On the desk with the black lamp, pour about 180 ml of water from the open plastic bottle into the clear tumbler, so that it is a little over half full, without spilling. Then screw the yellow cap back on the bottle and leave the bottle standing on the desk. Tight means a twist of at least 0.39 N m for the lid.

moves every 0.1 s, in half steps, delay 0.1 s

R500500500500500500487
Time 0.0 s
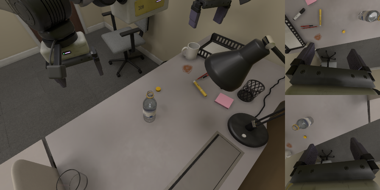C554 R454569319503600496408501460094e385525366 L556561376498600497404497471094e613534433

R503506501501496497500
R507514503502492492500
R514528503504484483500
R520544506506476475500
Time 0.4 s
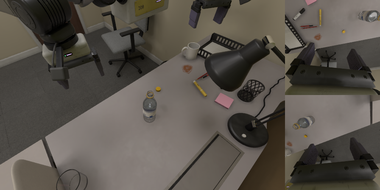C554 R455571319507600498410505456088e385526367 L556561376498600497404497471094e613534433

R528558506505468466500
R531568509502462458500
R534572509499458453500
R534572509496458453500
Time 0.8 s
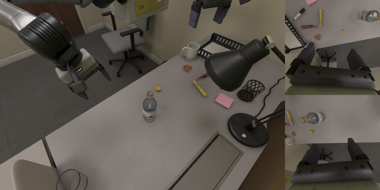C554 R461584321532594506429528436081e383529368 L556561376498600497404497471094e613534433

R536572508494460452500
R536572508492462449500
R534572509489466448500
R531570509484468448500
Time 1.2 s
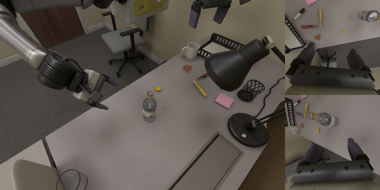C554 R469599323561577515464545418081e383536367 L556561376498600497404497471094e613534433

R531570509482468448500
R533568508479470447500
R534568509478474445500
R531568509477478444500
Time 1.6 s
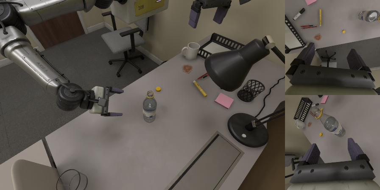C554 R476614324582552523500540408081e386547362 L556561376498600497404497471094e613534433

R531568509475482445500
R530568507472486444500
R528562506474490448500
R523554507478494453500
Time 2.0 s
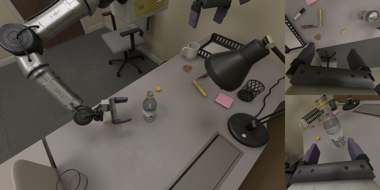C554 R482629326594520528524518405081e393564357 L556561376498600497404497471094e613534433

R518542506482496464500
R512528504488498477500
R507514500493500488500
R502506499497500495500
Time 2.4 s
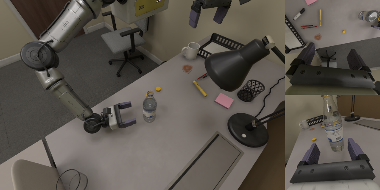C554 R486637327596501529529501404081e400579356 L556561376498600497404497471094e613534433

hold
hold
hold
R517496501
R537494503
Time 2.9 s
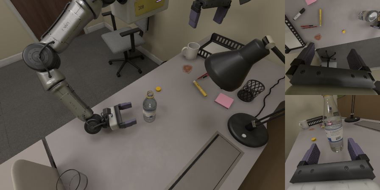C554 R486637327596500529529500404081e401580356 L556561376498600497404497471094e613534433

R562494509
R578494512500500500495
R579496517
R569498520
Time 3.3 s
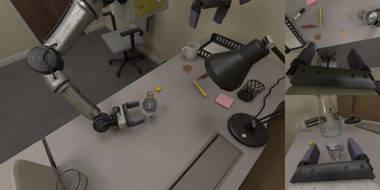C554 R497636329596500529529500404081e405584355 L556561376498600497404497471094e613534433

R551500518
R535500511
R519500504498500501495
hold
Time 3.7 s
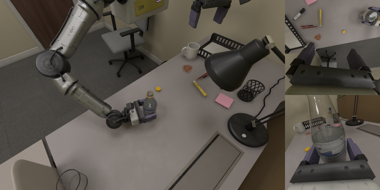C554 R509636332596500529529500404076e409588354 L556561376498600497404497471094e613534433

R500500500500500500495
hold
R498500501500500500495
hold
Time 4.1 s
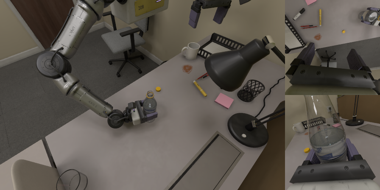C554 R510636332596500529529500404066e410588354 L556561376498600497404497471094e613534433

R499500498500500500495
hold
hold
R500500500500500500495
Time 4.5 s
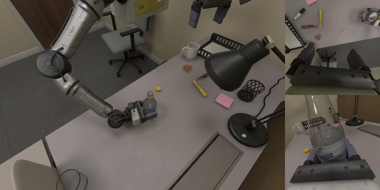C554 R510636332596500529529500404061e410588354 L556561376498600497404497471094e613534433

hold
R496494498500504500500
R494486494500508500505e487484498
R486474485500516500500
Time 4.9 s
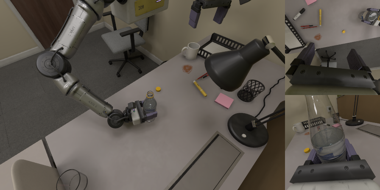C554 R510636332596500528528500404059e409588354 L556561376498600497404497471094e613534433

R477468474500522500500
R459466460500528500500
R443468446500534500500
R427476435500536500500
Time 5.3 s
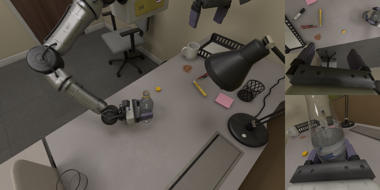C554 R505630327599500513513500401059e402582355 L556561376498600497404497471094e613534433

R418486429499536498500
R413492425499534498500
R413498425500532500500
R411502426500530500500e486474504
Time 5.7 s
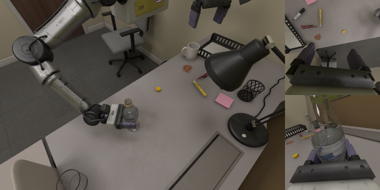C554 R488627312599500487487500401059e394575359 L556561376498600497404497471094e613534433

R411504426500530500500
R411506426500530500500
R413508429500530500500
R424508439500528500500
